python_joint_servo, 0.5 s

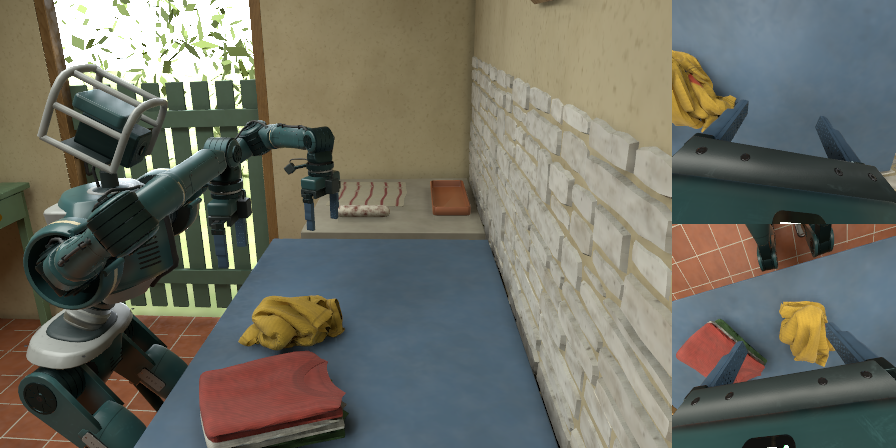R joints 123 34 -89 112 -57 97 -99, 339 -96 1020, 0 0 -100, 0 100 0, 110. L joints 124 41 -109 91 115 -94 22, 476 214 986, 0 0 -100, 42 91 0, 95. Torso joints 258. Base. Camera 736 -1164 1449, -15 93 -32, 99 15 -4
right.servo_j([2.146, 0.595, -1.548, 1.961, -0.996, 1.698, -1.732])
right.gripper.move(0.110)
left.servo_j([2.159, 0.719, -1.896, 1.591, 2.004, -1.646, 0.377])
left.gripper.move(0.095)
torso.move(0.258)
base.move(0.000, 0.000, 0.000)

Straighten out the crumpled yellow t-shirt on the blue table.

right.servo_j([2.145, 0.595, -1.549, 1.962, -0.997, 1.697, -1.732])
left.servo_j([2.097, 0.649, -1.881, 1.596, 1.988, -1.588, 0.111])
left.gripper.move(0.088)
